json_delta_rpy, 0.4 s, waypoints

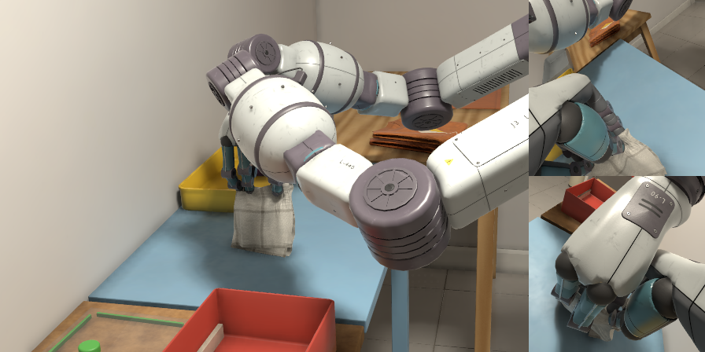R 768 -81 124, 0 1 -100, 27 96 1, 0, tips 22 52 152, 31 66 154, 7 62 153. L 698 -65 125, 1 3 -100, 27 96 4, 0, tips 19 -49 153, 29 -67 155, 4 -66 155. Base. Camera 489 1359 645, 16 -93 -33, -99 -14 -6

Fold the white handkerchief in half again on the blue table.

{"right": {"position": {"x": 9.0, "y": 30.6, "z": 29.6}, "thumb": {"thumb_x": 3.8, "thumb_y": 29.6, "thumb_z": -14.6}, "index": {"index_x": -2.5, "index_y": -19.7, "index_z": -9.4}, "middle": {"middle_x": 0.4, "middle_y": -10.1, "middle_z": -5.2}}, "left": {"position": {"x": 8.7, "y": 30.9, "z": 30.4}, "rotation": {"roll": 0.0, "pitch": 0.2, "yaw": 0.0}, "thumb": {"thumb_x": 7.4, "thumb_y": -37.7, "thumb_z": -17.4}, "index": {"index_x": -0.7, "index_y": 25.6, "index_z": -12.4}, "middle": {"middle_x": 2.3, "middle_y": 13.8, "middle_z": -7.1}}}
